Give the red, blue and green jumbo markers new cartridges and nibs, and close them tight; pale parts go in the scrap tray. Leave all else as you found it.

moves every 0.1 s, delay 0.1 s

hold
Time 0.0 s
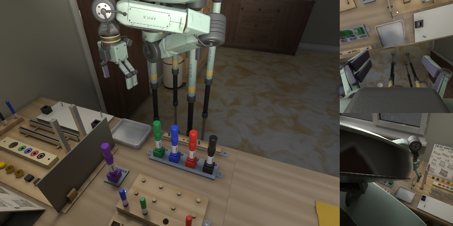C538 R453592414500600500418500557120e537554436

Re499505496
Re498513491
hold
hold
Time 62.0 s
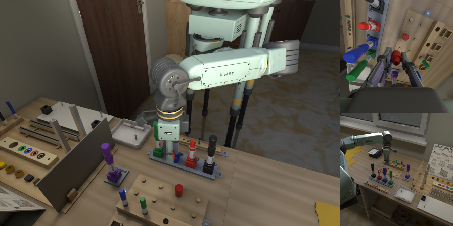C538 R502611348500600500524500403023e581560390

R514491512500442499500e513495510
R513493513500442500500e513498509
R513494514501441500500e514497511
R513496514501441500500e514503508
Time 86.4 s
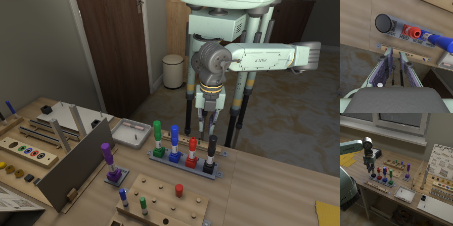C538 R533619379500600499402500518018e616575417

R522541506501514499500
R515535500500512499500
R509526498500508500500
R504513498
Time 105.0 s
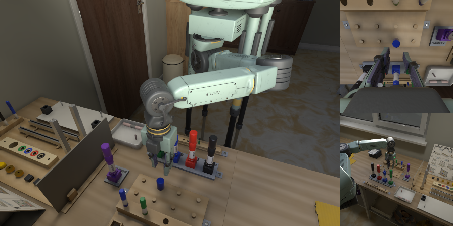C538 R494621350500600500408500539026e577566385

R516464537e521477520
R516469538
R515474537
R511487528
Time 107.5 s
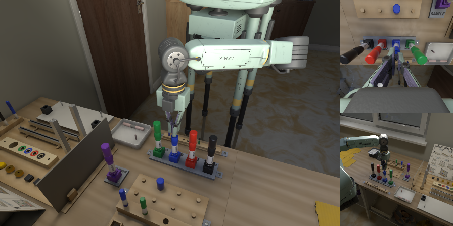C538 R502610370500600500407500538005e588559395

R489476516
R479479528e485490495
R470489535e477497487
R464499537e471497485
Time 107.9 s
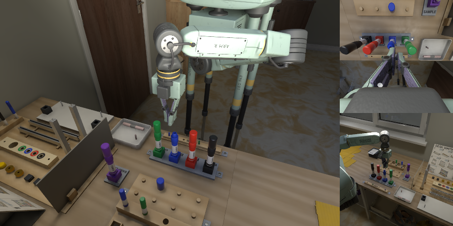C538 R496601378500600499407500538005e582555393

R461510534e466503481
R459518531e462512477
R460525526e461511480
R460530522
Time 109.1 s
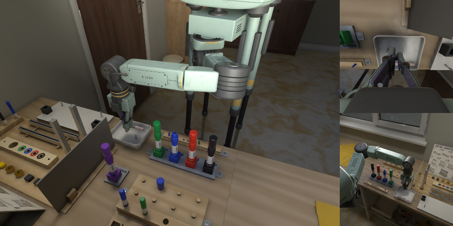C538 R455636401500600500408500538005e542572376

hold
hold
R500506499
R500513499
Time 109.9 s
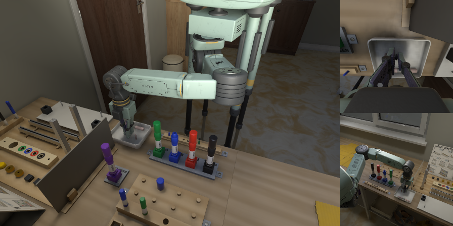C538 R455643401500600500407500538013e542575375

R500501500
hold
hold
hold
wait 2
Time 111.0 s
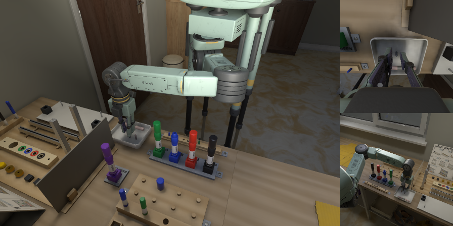C538 R456635400500600500408500539020e543571376

R516454490500505500500
R522457486500506500500
R527461483500507499500
R532463481500508499500
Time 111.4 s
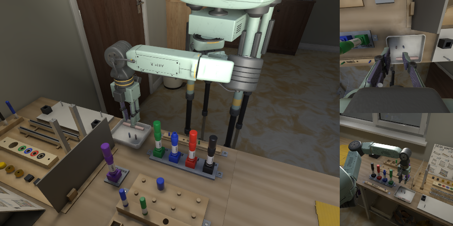C538 R465616395500600499411500546036e554565379

R535467479500509499500
R537470477500510500500
R538475476500511500500
R540481475500511499500e535496514
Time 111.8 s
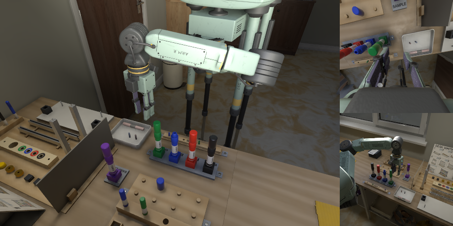C538 R481603385499600499419500559036e568565383

R542489474500511499500e537493518
R542497474500511499500e535501516
R537510477500510499500e532503516
R530523481500508499500e528506514
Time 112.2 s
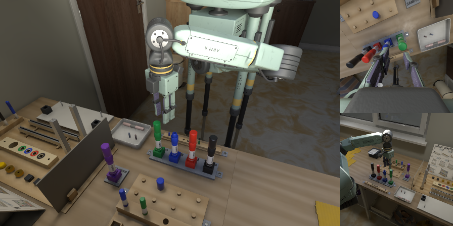C538 R498601374500600500430500571036e584564390

R518536488500505500500e519514507
R507543495
R502538499
R500528500499500499464
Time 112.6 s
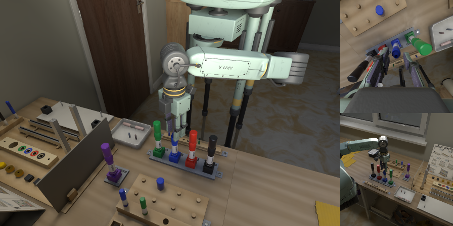C538 R503619371500600500433500574036e590571391

R500514500
R500505500500500500500
hold
hold
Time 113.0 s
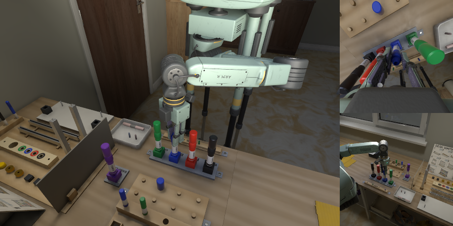C538 R503621371500600500433500574024e590573391

R500500500500476500500
R500500500500452500500
R500500500500442500500
R500500500500442500500e500478508
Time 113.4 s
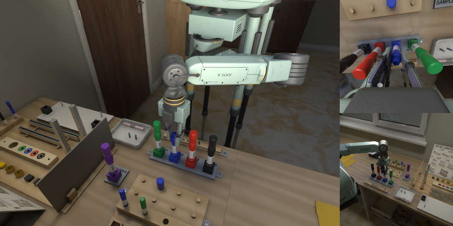C538 R503621371500600500404500528023e590568393

R500500500500443500500
R500500500500442501500e501492504
R500500500500442501500e501497502
R500500500500442500500e500503499
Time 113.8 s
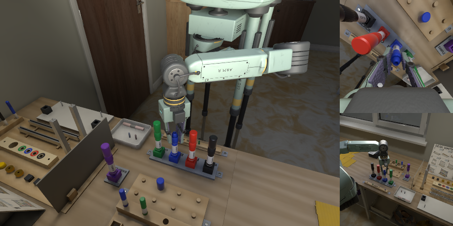C538 R503621371500600500416500446023e590563395

R499500500500442501500
R499500500500442501500e501499501
R499500500500441501500e500500500
R499500500500442501500e501504499
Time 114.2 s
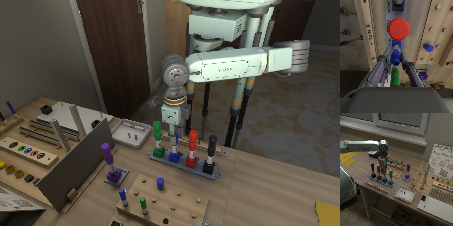C538 R503621371500600500487500401023e590562395

R499500500500442500500e499501499
R499500500500442500500e500502499
R499500500499442501500e500501500
R499500499499442501500e501504499
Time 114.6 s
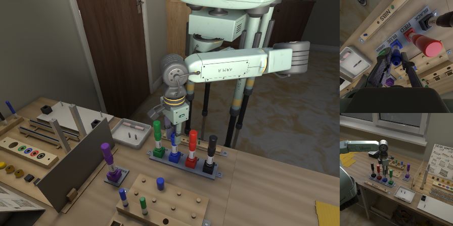C538 R503621372500600500566500425023e590563395

R499500499500441501500e500500500
R499500499500441501500e500496502
R499500499500442500500e499499500
R499500499500442500500e500500500
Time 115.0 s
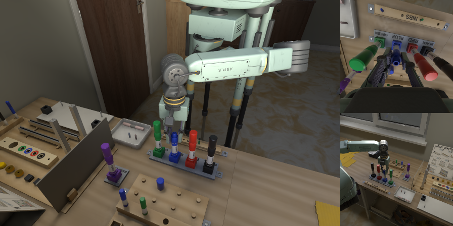C538 R503621372501600500599499512023e590562395

R499500499499441501500e501502500
R500500499499442501500e501500501
R500500499500442500500e501503499
R500500499500446500510
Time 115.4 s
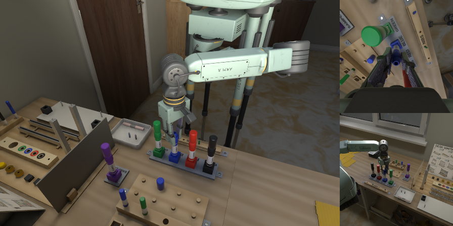C538 R503621372500600500565499576023e590563395

R500500499499463500509
R500500500499488500500
R500500500500519500500e502511496
R500500500500544500500
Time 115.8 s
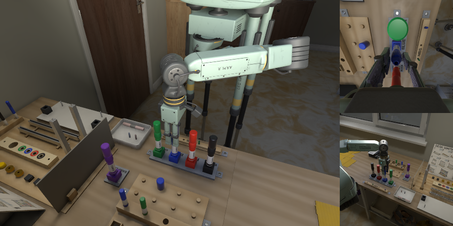C538 R503621371500600500547500588032e590562395

R500501500500556500500
R500500500500558500500
R500500500500559500500
R500500500500557500500
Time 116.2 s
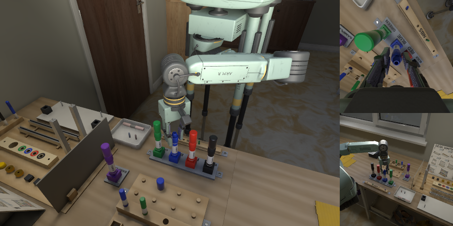C538 R503621371500600500597500523032e590571392

R500501500500558500500e499513496
R500500500500557500500e499503499
R500500500500559500500
R500500500499558500500e499498500
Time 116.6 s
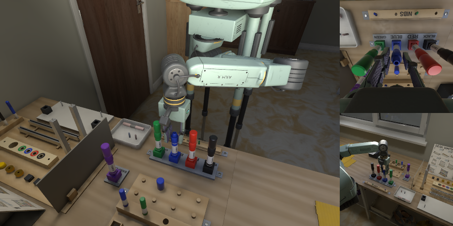C538 R503621371500600500581500442032e590575391

R500501500500559500500
R500500500500558500500e501501500
R499500500500559500500e500497501
R500500500499558500500
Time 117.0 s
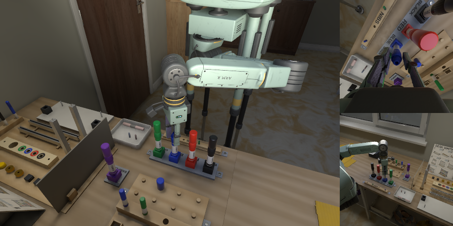C538 R503621371500600500508500400032e590574391

R500500500500558500500e500499500
R500500500500558500500e499498500
R500499500500559500500e499502499
R500500500500558500500e501499501
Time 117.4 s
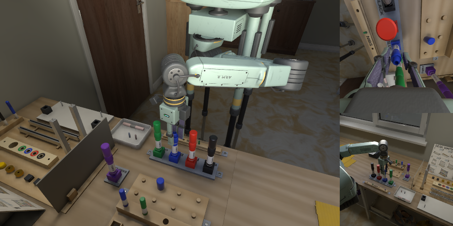C538 R503621371500600500423500436032e590575390

R500500500500558500500
R500500500500558500500e500499500
R500501500500559500500e500496501
R501500500499559500500e500498501
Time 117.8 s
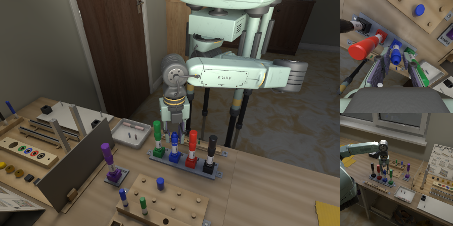C538 R503621371500600500402500517032e590574391

R500500501500559500500e501498501
R500500500500554500468
R500500500500536500500
R500500500500517500500
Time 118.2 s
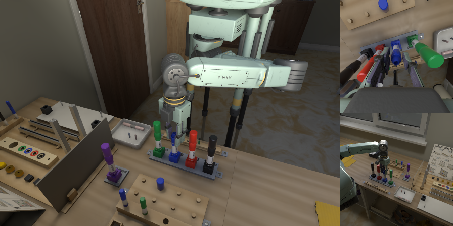C538 R503621371500600500432500573025e590576390

hold
hold
hold
hold
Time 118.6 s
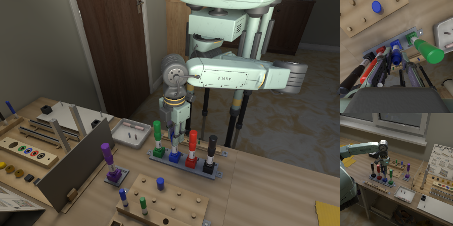C538 R503621371500600500433500574023e590576390

R500499500500476500500
R500499500500452500500
R500499500500443500500e500477507
R500499500500443500500
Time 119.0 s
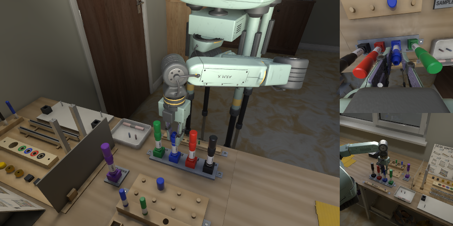C538 R503621371500600500404500527023e590570392

R500499500500443500500
R500499500500442500500
R500499500500441500500e499489504
R500499500500442500500e500495502
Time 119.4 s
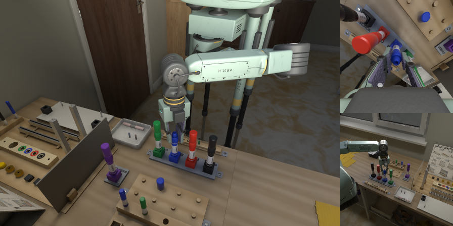C538 R503621371500600500423500436023e590563395

R500499500500442500500e501501500
R500499500500442501500e500499501
R500499500500442501500e500499501
R500499500500441501500e499500500
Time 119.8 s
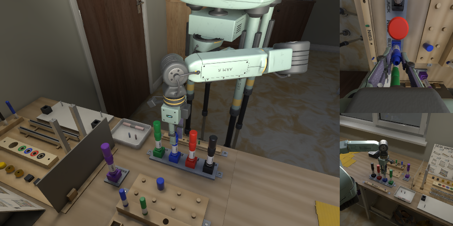C538 R503621371500600500487500401023e590562395

R499499500500443500500e501500500
R499499500500443500500e500500500
R500499500500443501500e502501501
R500499500500442501500e502503500
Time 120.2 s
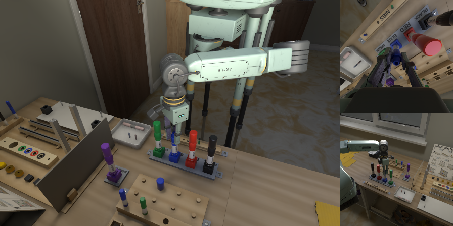C538 R503621371500600500566500425023e590562395

R500500500500441501500e501501500
R499500500500441500500e500500500
R499500500500441500500e500500500
R499500500500442501500e501502500
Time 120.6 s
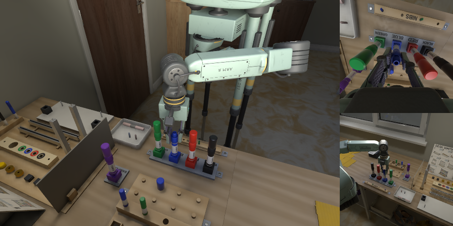C538 R503621371501600500599499511023e590562395

R500500500499442501500e501497502
R500500500499441501500e500502500
R500500500500442501500
R499500499500445501510e500501500
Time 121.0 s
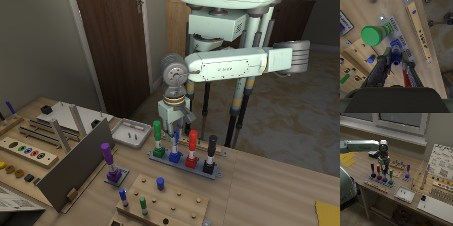C538 R503621371500600500556500583023e590561395

R499500499500463500509e501507497
R500500500500488500500
R500500500499519500500
R500500500499544500500
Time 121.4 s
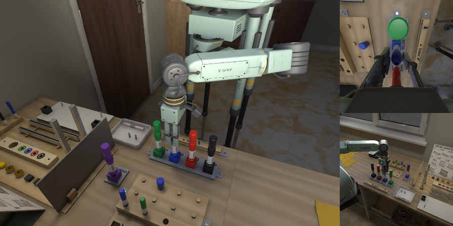C538 R503621371500600499556501583032e590564394

R500500500500556500500
R500500500500557500500e500523492
R500500500500559500500
R500501500500559500500e499516495
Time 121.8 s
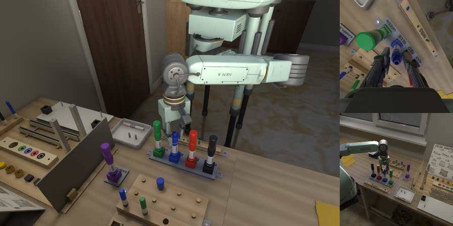C538 R503621371500600500599501513032e590573391

R500500500500557499500e499501499
R500500500500558499500
R500500500500558500500e501495502
R500501500500559500500
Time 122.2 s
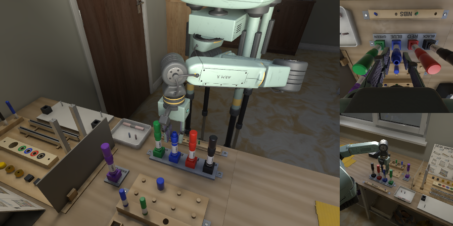C538 R503621371500600500574500433032e590574391

R501499501500557500500e501499501
R500500500500557500500e501498501
R500500500500557500500
R500500500500558500500e500499500
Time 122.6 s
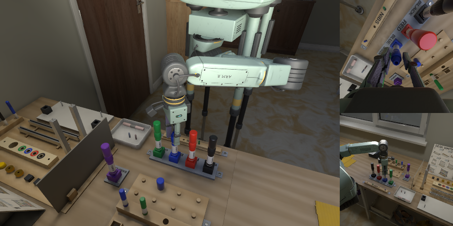C538 R503620371500600500509500400032e590575390

R500500500500559500500e501498501
R500500500500559500500e502496502
R499500500500558500500e500499500
R500500500500557500500
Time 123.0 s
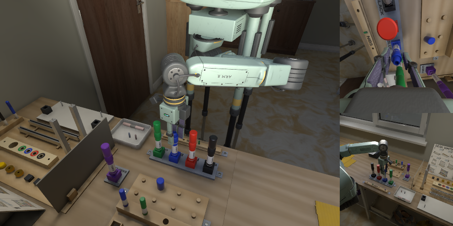C538 R503620371500600500423500437032e590573391

R500500500500558500500e500500500
R500501500500558500500e500498501
R500499500499559500500e500498501
R500500500500559500500e500499500
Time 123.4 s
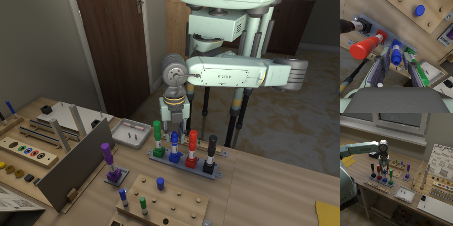C538 R503621371500600500400500507032e590574391

R500500500500557500500
R500500500500553500468
R500500500500536500500
R500500500500518500500
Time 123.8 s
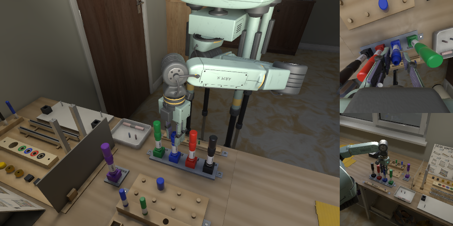C538 R503621371500600500431500573024e590578389

R500500500
hold
hold
R500500500500476500500
